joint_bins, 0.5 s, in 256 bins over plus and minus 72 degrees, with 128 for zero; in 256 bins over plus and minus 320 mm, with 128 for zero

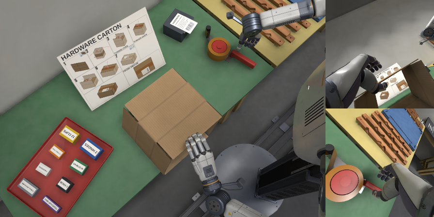R joints -27 55 -7 108 30 -85 136, 276 -467 890, 10 24 -97, -37 -89 -26, 42, tips 15 18 125, 21 75 126, 4 75 126, -12 76 122, -28 78 110. L joints -21 20 -15 95 -35 50 47, 377 72 1003, 55 -74 -38, -22 30 -93, 48, tips 15 -15 124, 21 -78 125, 4 -78 125, -12 -79 122, -28 -80 109. Torso joints 914. Base. Camera 419 381 2030, 10 -36 -93, -96 -27 0

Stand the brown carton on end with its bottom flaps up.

138 117 117 113 118 134 126 16 128 130 128 128 126 128 128 126 128 128 125 128 128 124 128 138 121 122 117 125 126 125 91 128 126 128 128 130 128 128 130 128 128 131 128 128 131 128 128 128 128 128
